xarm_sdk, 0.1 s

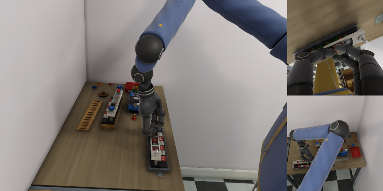R 561 2 70, -19 -21 -96, 6 -98 20, 0, tips 0 -12 160, 15 8 160, -15 3 159. Base. Camera 265 726 611, 40 -80 -45, -87 -48 8
arm.set_servo_cartesian([561.0, 2.0, 70.2, 168.3, 11.7, 1.4])
arm.set_gripper_position(0)
arm.move_thumb(0.0, -11.5, 159.6)
arm.move_index(15.2, 8.4, 160.3)
arm.move_middle(-15.2, 2.9, 158.6)
base.move(0.0, 0.0, 0.0)

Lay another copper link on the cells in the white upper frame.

arm.set_servo_cartesian([560.7, 1.6, 69.0, 168.6, 11.3, 1.4])
arm.move_thumb(0.0, -6.5, 156.5)
arm.move_index(15.2, 0.9, 155.8)
arm.move_middle(-15.2, 1.7, 157.9)
base.move(0.0, -0.1, 0.0)
